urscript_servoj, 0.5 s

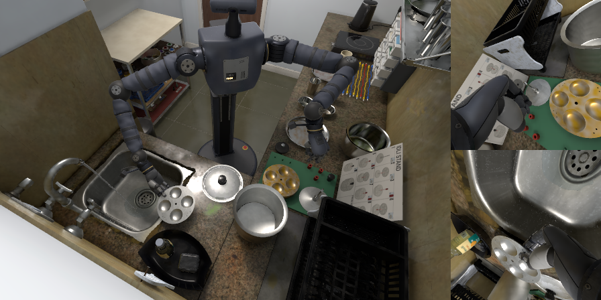R joints 13 78 -55 86 8 16 -133, 510 -451 44, 84 55 3, 11 -11 -99, 0, tips 18 43 123, 21 55 126, 4 51 124, -11 47 121, -28 50 109. L joints 92 49 -98 107 54 -69 72, 585 206 205, 0 0 -100, -100 -9 0, 0, tips 21 -44 80, 18 -48 125, 6 -44 75, -10 -40 66, -22 -39 60. Torso joints 770. Base. Camera 1012 -303 1028, -56 16 -81, 26 96 1
servoj([0.2232, 1.3638, -0.9633, 1.5005, 0.1361, 0.2870, -2.3132]) # right
rq_move(255) # right
set_thumb([0.018, 0.043, 0.123]) # right
set_index([0.021, 0.055, 0.126]) # right
set_middle([0.004, 0.051, 0.124]) # right
set_ring([-0.011, 0.047, 0.121]) # right
set_little([-0.028, 0.050, 0.109]) # right
servoj([1.6128, 0.8613, -1.7177, 1.8760, 0.9489, -1.2000, 1.2623]) # left
rq_move(255) # left
set_thumb([0.021, -0.044, 0.080]) # left
set_index([0.018, -0.048, 0.125]) # left
set_middle([0.006, -0.044, 0.075]) # left
set_ring([-0.010, -0.040, 0.066]) # left
set_little([-0.022, -0.039, 0.060]) # left
set_torso([0.770])
set_base([0.000, 0.000, 0.0000])

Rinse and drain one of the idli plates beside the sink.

servoj([0.2198, 1.3634, -0.9596, 1.5004, 0.1398, 0.2885, -2.3173]) # right
set_thumb([0.020, 0.083, 0.096]) # right
set_index([0.019, 0.029, 0.113]) # right
set_middle([0.005, 0.044, 0.120]) # right
set_ring([-0.011, 0.043, 0.120]) # right
set_index([0.017, -0.048, 0.124]) # left
set_middle([0.006, -0.044, 0.074]) # left
set_base([0.000, 0.000, -0.0001])
